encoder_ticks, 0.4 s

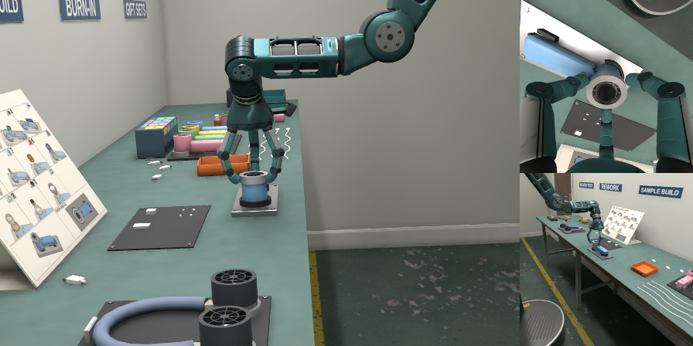R joints -33 27 65 -40 -94 -88, 491 183 74, 0 0 -100, -48 88 0, 59, tips 0 -37 152, 34 19 152, -33 19 153. Torso joints 765. Base. Camera -288 1327 379, 54 -81 -21, -84 -54 -5
1674,2357,2783,1596,978,1047,59,0,-37,152,34,19,152,-33,19,153,765,0,0,2048

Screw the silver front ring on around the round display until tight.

1702,2239,2972,1717,1252,552,55,0,-34,152,30,17,152,-29,16,153,765,0,0,2048
